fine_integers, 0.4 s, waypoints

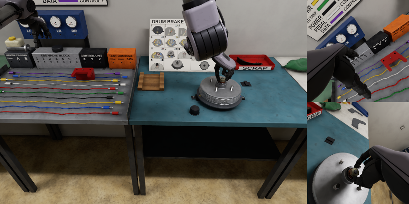R 236 -520 120, 0 0 -100, -22 -97 0, 12, tips 10 29 124, 22 66 125, 5 45 63, -12 43 56, -28 40 51. L 335 328 260, 0 0 -100, -100 0 0, 96, tips 15 12 123, 26 -105 124, 5 -106 125, -16 -106 122, -40 -102 103. Base. Camera -586 -227 635, 78 3 -63, 3 -100 -1
23584,-51977,12019,31211,-3516,-17,1161,1033,2887,12357,2217,6606,12527,500,4491,6300,-1182,4336,5561,-2767,3979,5088,33484,32775,26041,-22211,22214,-6,9600,1502,1198,12309,2592,-10542,12444,500,-10619,12530,-1611,-10633,12168,-3972,-10202,10318,0,0,0

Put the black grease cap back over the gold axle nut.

23554,-52043,15610,31286,-3181,22,2166,1444,2183,12406,2276,7080,12529,500,4382,7367,-1141,4027,6594,-2738,3779,5876,33473,32765,26040,-22210,22215,-7,9600,1500,1194,12310,2592,-10540,12445,500,-10616,12531,-1611,-10632,12168,-3972,-10201,10319,14,9,1
